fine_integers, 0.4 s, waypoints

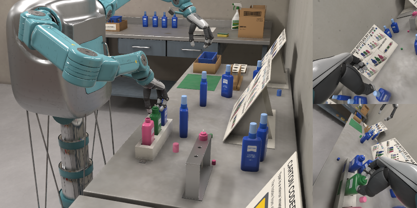R 370 -38 145, 0 -1 -100, 49 87 -1, 32, tips 15 23 124, 22 70 126, 4 70 126. L 454 381 309, 0 0 -100, -97 26 0, 48, tips 15 -15 124, 21 -78 125, 4 -78 125. Base. Camera 761 -1314 649, -27 90 -34, 96 29 -1
37047,-3799,14458,-7912,-30399,162,3167,1455,2339,12438,2166,6985,12555,383,7028,12560,45443,38131,30867,19147,-24888,51,4804,1494,-1518,12427,2107,-7810,12544,428,-7834,12502,0,0,0

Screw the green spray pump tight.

37242,-3793,14534,1706,-31387,9,3182,1451,2355,12438,2170,6930,12551,385,7003,12558,45449,38142,30848,19147,-24886,45,4804,1494,-1518,12427,2107,-7811,12544,428,-7834,12502,1,-2,0
